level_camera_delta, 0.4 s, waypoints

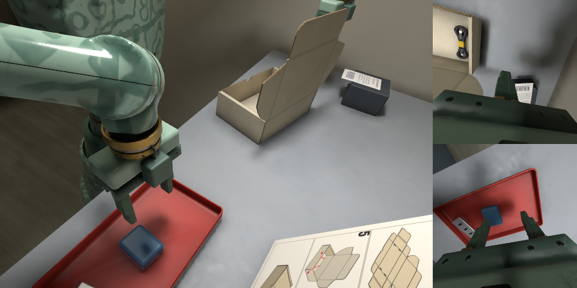R -70 355 233, 6 100 -3, 62 -2 78, 64. L 347 283 751, 5 100 -5, 72 0 69, 0. Base. Camera 1263, 7 69 72, 99 -10 0

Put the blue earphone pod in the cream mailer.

R486506465499499500500 L500500500500500500501 B500500500
